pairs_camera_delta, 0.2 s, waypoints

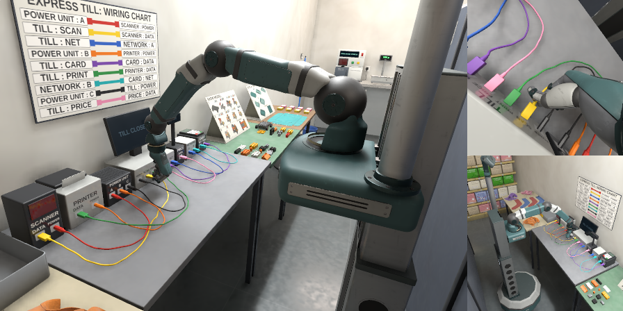R -313 94 1119, -60 63 49, 71 71 -4, 0, tips 53 53 113, 21 45 119, 5 37 70. Base. Camera 1343, 5 -93 -36

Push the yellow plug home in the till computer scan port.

position x=-4 y=-1 z=+4 rotation rx=+0.1 ry=+0.0 rz=+0.0 thumb thumb_x=+1 thumb_y=+0 thumb_z=+0 index index_x=+0 index_y=+0 index_z=+0 middle middle_x=+0 middle_y=+0 middle_z=-1 | base forward=+0 left=+0 turn_left=+0.0
